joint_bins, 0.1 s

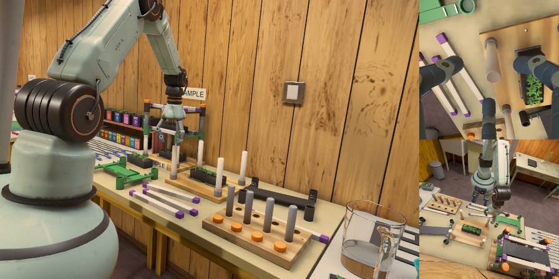R joints -22 27 94 -5 52 68, 476 196 183, 0 -1 -100, 73 -68 1, 63, tips 0 -41 146, 34 20 147, -34 19 146. Torso joints 270. Base. Camera -255 -554 401, 78 60 -19, 62 -78 8

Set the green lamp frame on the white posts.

125 127 128 127 129 126 186 128 128 128 128 128 128 128 128 128 128 128 128 128
